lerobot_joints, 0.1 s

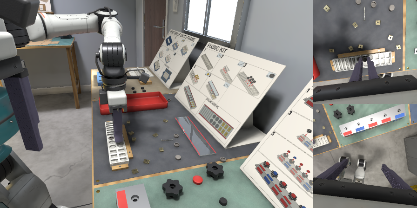R joints 112 43 -87 121 -66 97 -100, 341 -150 213, 0 0 -100, 0 -100 0, 128. L joints 95 53 -105 123 -93 79 95, 370 209 32, 0 0 -100, 43 -90 0, 16. Torso joints 291. Base. Camera 567 -304 412, -13 89 -44, 99 16 3
{"right_j1.pos": 112.3, "right_j2.pos": 43.3, "right_j3.pos": -86.9, "right_j4.pos": 121.3, "right_j5.pos": -66.5, "right_j6.pos": 96.9, "right_j7.pos": -100.1, "right_grip.pos": 100, "left_j1.pos": 95.2, "left_j2.pos": 53.3, "left_j3.pos": -105.1, "left_j4.pos": 123.2, "left_j5.pos": -93.4, "left_j6.pos": 79.3, "left_j7.pos": 95.2, "left_grip.pos": 13, "t1.pos": 291.3, "forward.pos": 0.0, "left.pos": 0.0, "turn_left.pos": 0.0}

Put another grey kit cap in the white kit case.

{"right_j1.pos": 112.3, "right_j2.pos": 43.3, "right_j3.pos": -86.9, "right_j4.pos": 121.3, "right_j5.pos": -66.5, "right_j6.pos": 96.9, "right_j7.pos": -100.1, "right_grip.pos": 100, "left_j1.pos": 94.4, "left_j2.pos": 53.2, "left_j3.pos": -105.5, "left_j4.pos": 123.1, "left_j5.pos": -94.3, "left_j6.pos": 78.7, "left_j7.pos": 95.3, "left_grip.pos": 8, "t1.pos": 291.2, "forward.pos": -0.1, "left.pos": 0.0, "turn_left.pos": 0.0}
